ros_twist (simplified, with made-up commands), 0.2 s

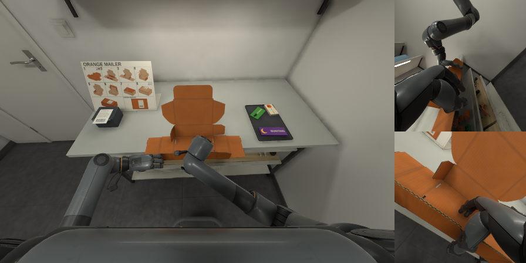R 454 3 842, -8 0 -100, 100 1 -8, 80, tips 17 -1 123, 28 95 124, 6 96 123, -16 86 121. L 388 191 834, 33 -40 -86, -6 90 -44, 14, tips 17 -31 124, 25 -62 124, 6 -62 124, -14 -63 121. Base. Head 0 52. Camera 122 -1 1444, 62 0 -79, 0 -100 0

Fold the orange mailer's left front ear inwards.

right_twist: {linear: {x: 0.000, y: 0.000, z: 0.000}, angular: {x: 0.00, y: 0.00, z: 0.00}}
right_gripper: {position: 0.076}
right_thumb: {thumb_x: 0.000, thumb_y: 0.000, thumb_z: 0.000}
right_index: {index_x: 0.000, index_y: 0.000, index_z: 0.000}
right_middle: {middle_x: 0.000, middle_y: 0.000, middle_z: 0.000}
right_ring: {ring_x: 0.000, ring_y: 0.000, ring_z: 0.000}
left_twist: {linear: {x: 0.105, y: -0.029, z: 0.036}, angular: {x: -0.12, y: 0.37, z: -0.11}}
left_gripper: {position: 0.014}
left_thumb: {thumb_x: 0.000, thumb_y: 0.000, thumb_z: 0.000}
left_index: {index_x: 0.000, index_y: 0.000, index_z: 0.000}
left_middle: {middle_x: 0.000, middle_y: 0.000, middle_z: 0.000}
left_ring: {ring_x: 0.000, ring_y: 0.000, ring_z: 0.000}
cmd_vel: {linear: {x: 0.000, y: 0.000}, angular: {z: 0.00}}
head: {pan: 0.00, tilt: 0.00}
